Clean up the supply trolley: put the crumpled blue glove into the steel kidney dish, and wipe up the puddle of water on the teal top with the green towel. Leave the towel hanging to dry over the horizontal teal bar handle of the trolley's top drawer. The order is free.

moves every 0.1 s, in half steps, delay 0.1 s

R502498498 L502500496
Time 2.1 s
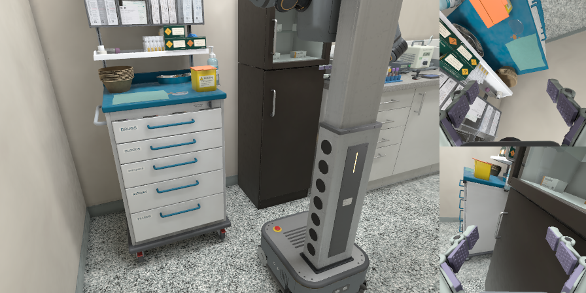C524 R649567662401507509507474596106e700530582 L465470575463590522489520403106e487462493

L498502500
L483510513502506498500
L455526534506514497500
L417554557510522497500
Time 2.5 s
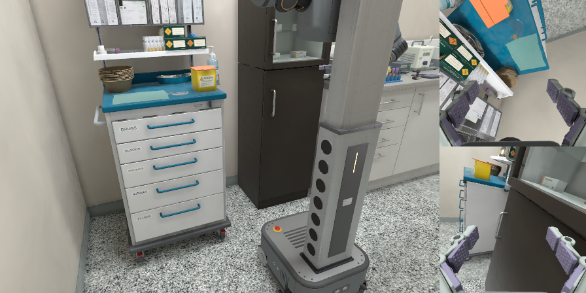C524 R649567662401507509507474596106e700530582 L464471576464590523488520403106e487461493

L376592573512528497500
L340640576508532501500
L317690562503534506500
L310738530495532512500
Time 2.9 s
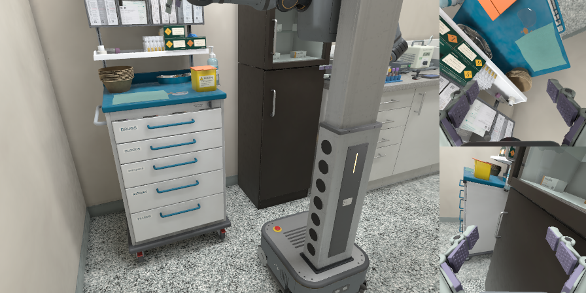C524 R649567662401507509507474596106e700530582 L444486587470590533474525407106e484471499

L323776491485530517500
L349794449476528520500
L387784419470526521500
L424746406469522519500
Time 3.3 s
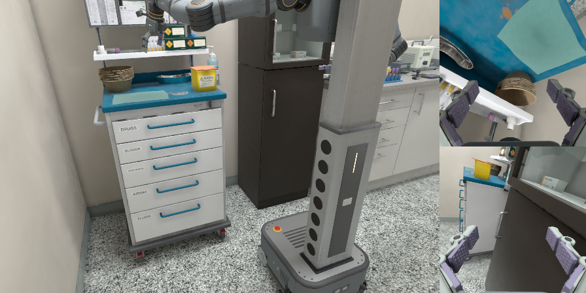C524 R648567662401507509507474596106e701530582 L419523588470590532458518411106e484491507

R502498498 L455686416473518514500
L479614442
L493556468
hold
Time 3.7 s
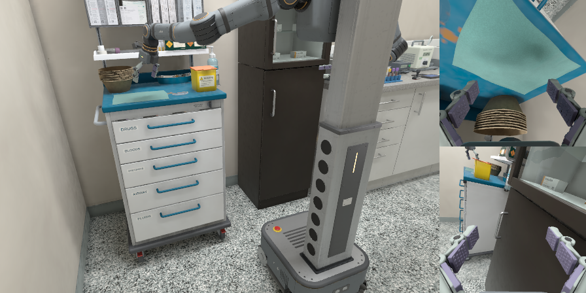C524 R648567662401507509507474596106e701530582 L408556576467591523448502415106e487502507

L503506494498500502500
hold
hold
hold
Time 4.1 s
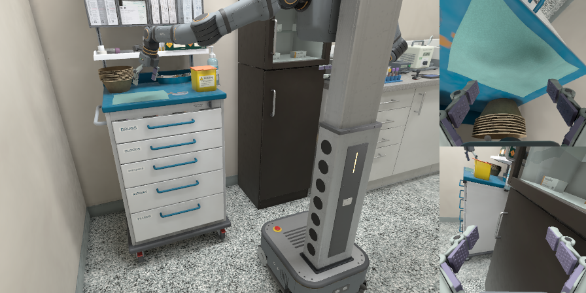C524 R649567662401507509507474596106e701530582 L408559574466591521447500415106e488503507

L500512496500500502492
L496528494502500504481
L493548493505500508500
L489558491505500510481
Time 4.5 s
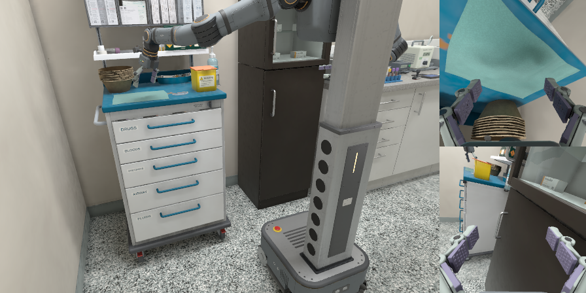C524 R649567662401507509507474596106e701530582 L408562574465591522447500415094e488504507

L491562491505500510500
L493558493507500509500
L497546494507500509500
L499534494505500508500
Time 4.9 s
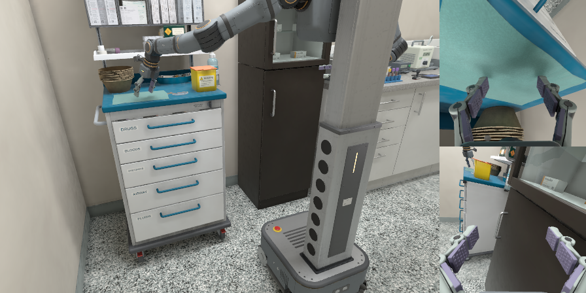C524 R648567662401507509507474596106e701530582 L406572573460588525447500415080e490508507

L502518498503494506500
L502508502502484502500
L504504504500472498500
L505506508500462496500
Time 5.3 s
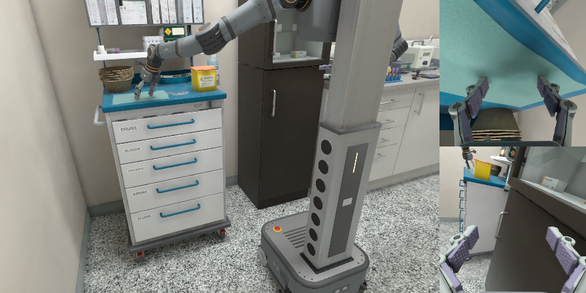C524 R649567662401507509507474596106e701530582 L406574573456587524451500413081e491510507

L503506510499454494497
L505506510499450492509
L505506512499446492500
L507506511499446492500
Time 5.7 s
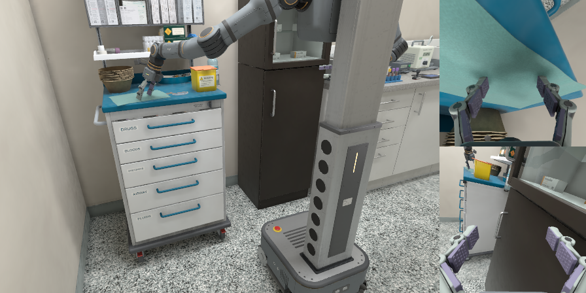C524 R649567662401507509507474596106e700530582 L406574574454588513473500404080e492514513

L509506513499446492500
L513506513501446492500
L521506516501446492500
L528506520503446490500
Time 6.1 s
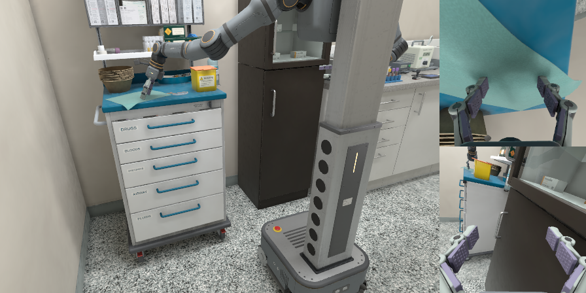C524 R649567662401507509507474596106e700530582 L407574577456590499501500400081e494516523

L534506523503448490500
L536506525505448488500
L536506525505448488500
L536506525505446488500
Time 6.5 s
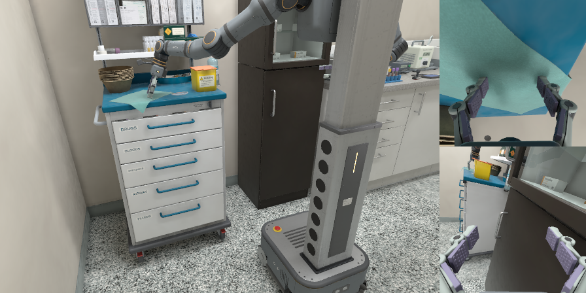C524 R649567662401507509507474596106e700530582 L411574580461592490526500403081e495516534

L540506525507448487500
L544506524509448485500
L546506524513450485500
L546506524513450485500
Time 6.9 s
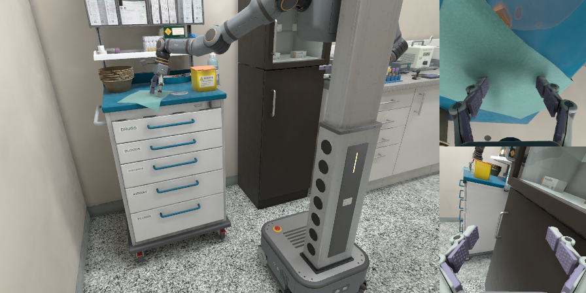C524 R649567662401507509507474596106e701530582 L418575584473595483555500416081e496513543

L546506522515450485500
L544506520515452485500
L542506519517452485500
L539506515517454485500
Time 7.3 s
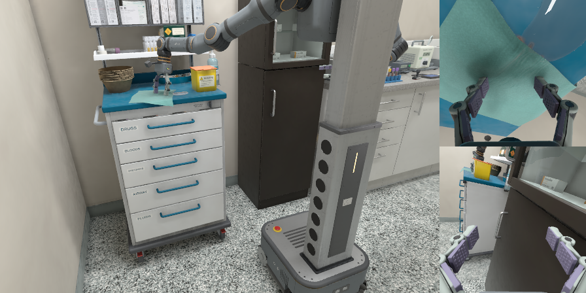C524 R649567662401507509507474596106e701530582 L423575588483597484573501432080e497511547

L533506509515462487500
L527506506511470489500
hold
L512504499504490496500
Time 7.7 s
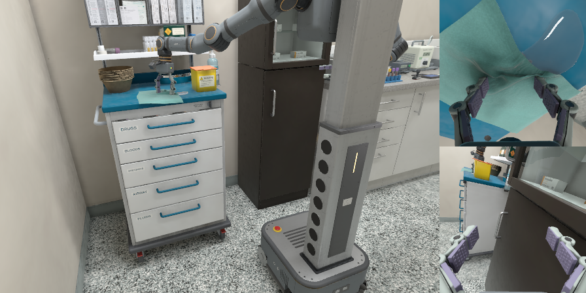C524 R649567662401507509507474596106e701530582 L429575590493599490587501450081e496511546

hold
hold
hold
hold
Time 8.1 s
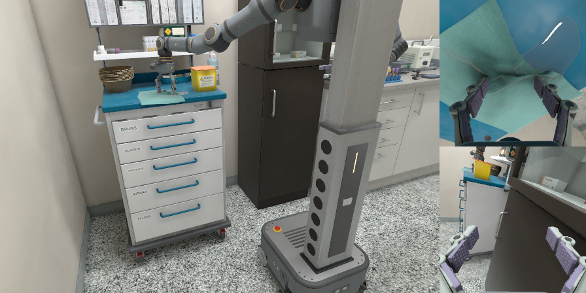C524 R649567662401507509507474596106e701530582 L429575590494599491588501453080e496512545

L504488496502496496500
L504470496507492493500
L501454494513486493500
L499448490518480494504
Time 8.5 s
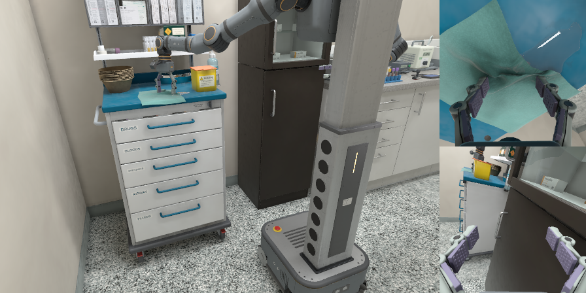C524 R649567662401507509507474596106e701530582 L429573591496600493589500455080e496512544

L499462486522470496500
L497480484524464496507
L497492484526460498500
L495498486526460498503
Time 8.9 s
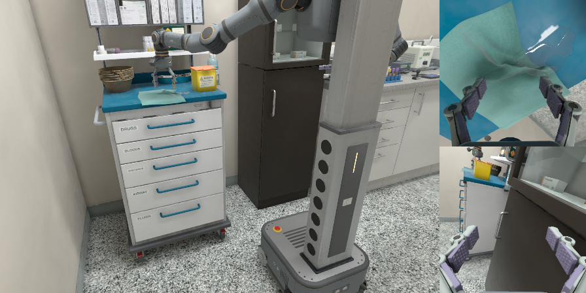C524 R649567662401507509507474596106e701530582 L429568589498600504595503470087e493512536

L495500486526458498500
L495500484526458498503
L497498484526458498500
L497498484528458498504
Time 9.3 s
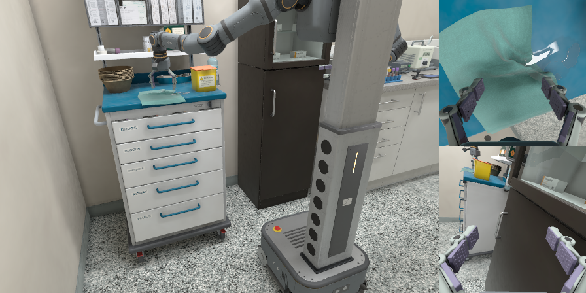C524 R648567662401507509507474596106e701530582 L428568587496598517600505494093e492513525

L495498484528458498500
L495500484528458498503
L495500486526460500500
L497502486524464500500
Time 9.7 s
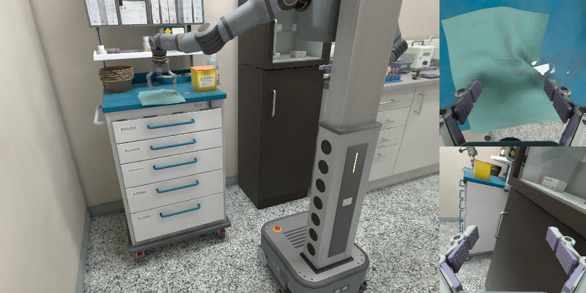C524 R649567662401507509507474596106e701530582 L426568585492595529599504515100e490510513

L499510490518472498500
L499522492512482499500
L502530496
L502534496504496500500
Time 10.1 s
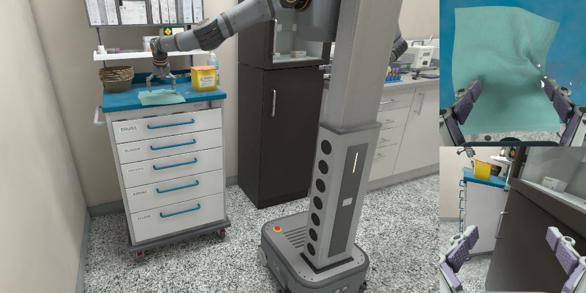C524 R649567662401507509507474596106e700530582 L426571583486592538595501533100e490507504

L502534498
L502530498
L502520498
hold
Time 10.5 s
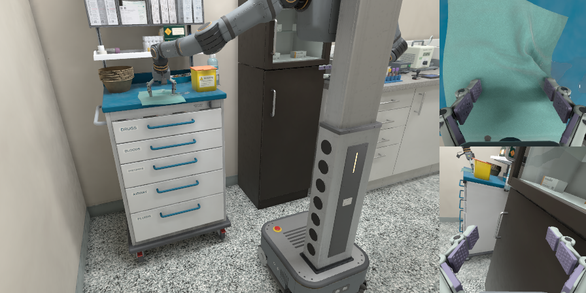C524 R648567662401507509507474596106e700530582 L426576583486591539594500534100e491510505

hold
hold
hold
L512506503496500498500
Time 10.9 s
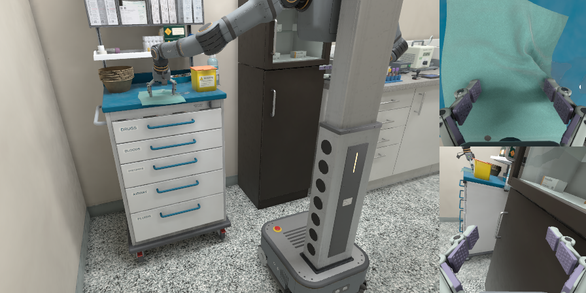C524 R649567662401507509507474596106e700530582 L426576583486591539594500534101e491510506

L521506508494498499500
L529506514494498499500
L533506513494498499500
L535504511
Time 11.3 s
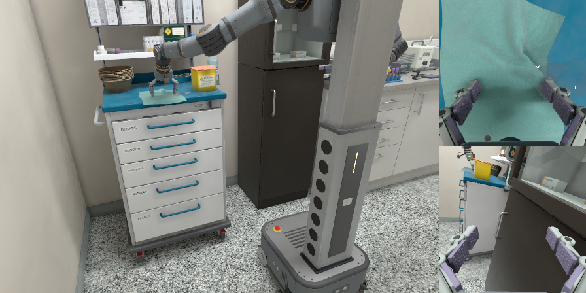C524 R649567662401507509507474596106e700530582 L428577585486592536594501534101e492511506

L535504509
L535504507
L535504505
L535504505502498496500
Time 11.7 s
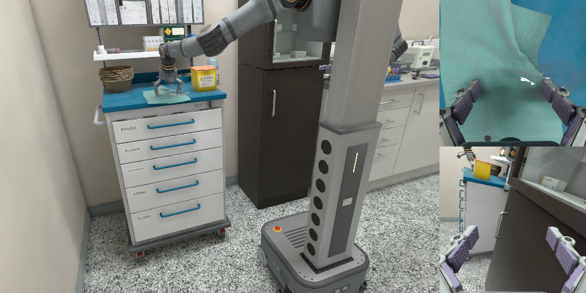C524 R649567662401507509507474596106e700530582 L433577587485593535594502535100e492512505

L533504505
L533504505
L533504505
L529504510
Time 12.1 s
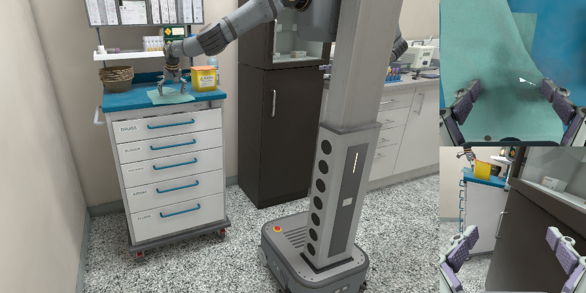C524 R649567662401507509507474596106e700530582 L438577588486593535593501536100e492511503

L523504514500498498500
L514504521
L504504526
L496504526500498498500
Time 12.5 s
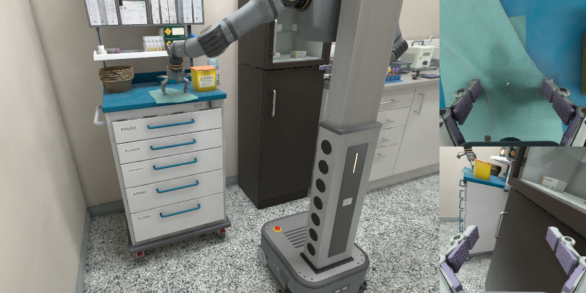C524 R649567662401507509507474596106e700530582 L441577590485593535593501536100e493512503

L492504529
L492504529502498498500
L490504529502496498500
L490504529
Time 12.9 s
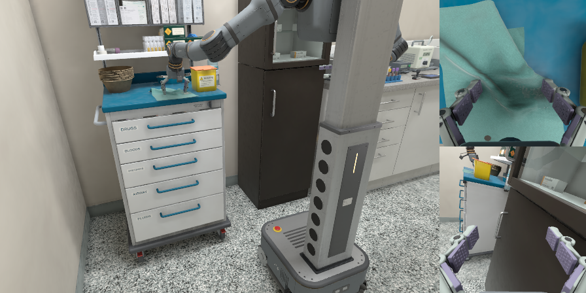C524 R649567662401507509507474596106e700530582 L440577595485593535593501537100e495517508

L490504529
L490504527500498500500
L490504529
L490504529500498500500
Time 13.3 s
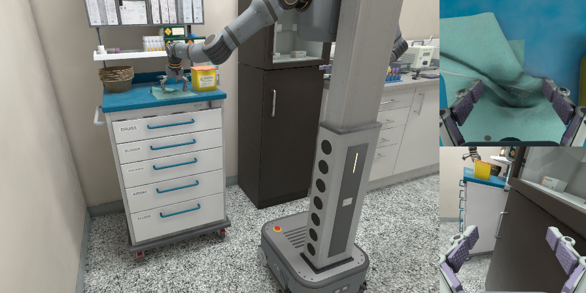C524 R649567662401507509507474596106e700530582 L438577599485593535592500539100e496520515

L490504529500496500500
L490504529
L490504525
L495504512
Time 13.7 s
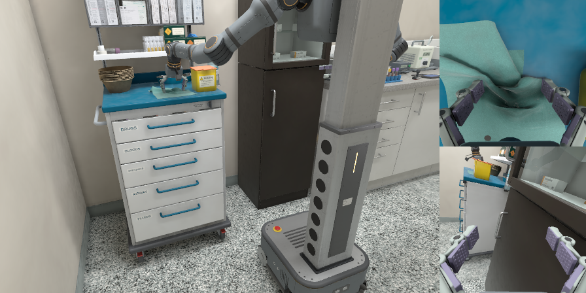C524 R649567662401507509507474596106e700530582 L437577604485593534592500540100e497521521

L499504494
L506504477
L509504465500502500500
L512504457
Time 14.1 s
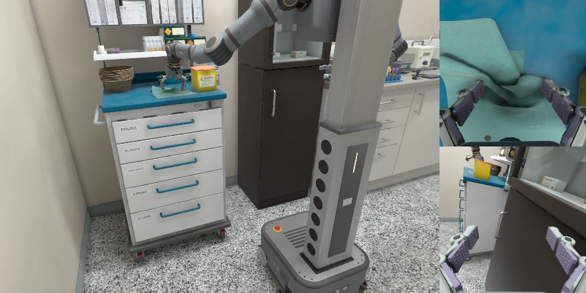C524 R649567662401507509507474596106e701530582 L437577604485593534592500540100e498521522

L514504455
L514504453
L512504455500504500500
L512504455
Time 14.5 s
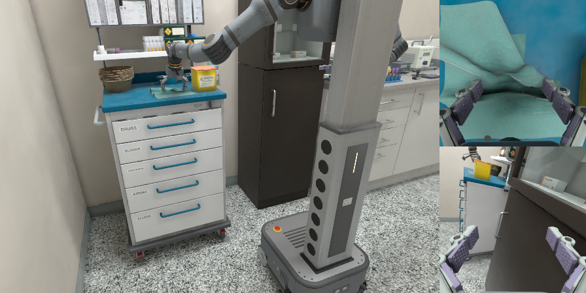C524 R649567662401507509507474596106e701530582 L439577597485592535592500540100e496519514

L512504453
L514504453
L514504453498504498500
L514504453
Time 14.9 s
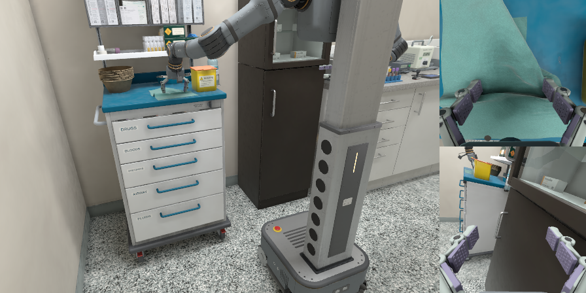C524 R649567662401507509507474596106e700530582 L440577591485592535592501538100e494514504

L514504455
L513504461
L510506471
L505506490500498500500
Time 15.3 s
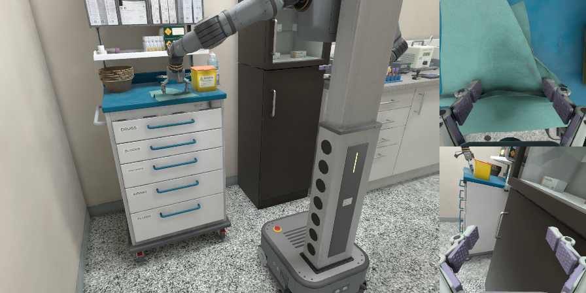C524 R649567662401507509507474596106e700530582 L442577585486593535593500537100e491505498

L501504506500496500500
L498504518500494500500
L494504529500494498500
L495504533500492498500
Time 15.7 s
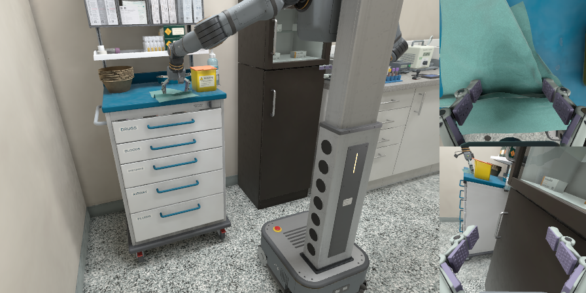C524 R649567662401507509507474596106e700530582 L442577586485592535592501539100e491505497

L495504535500492500500
L495504533500492500500
L495504533500492500500
L493504531
